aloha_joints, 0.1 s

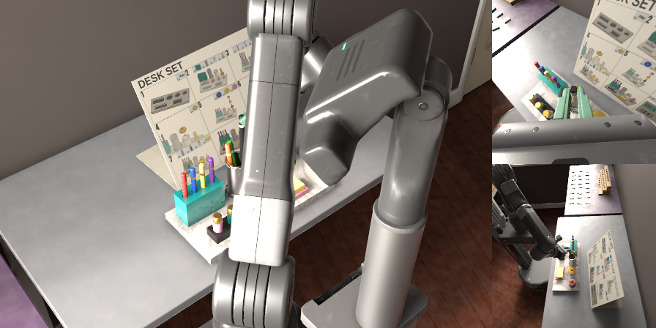R joints 49 42 76 47 74 -113, 477 -315 1044, 49 50 -71, 71 -71 -1, 11. Torso joints 528. Base. Camera -416 381 1926, 59 -45 -67, -62 -78 -2
[0.860, 0.736, 1.325, 0.815, 1.285, -1.967, 0.10, 0.528, 0.000, 0.000, 0.000]

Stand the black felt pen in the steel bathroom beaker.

[0.859, 0.773, 1.336, 0.826, 1.251, -2.002, 0.00, 0.528, 0.000, 0.000, 0.000]
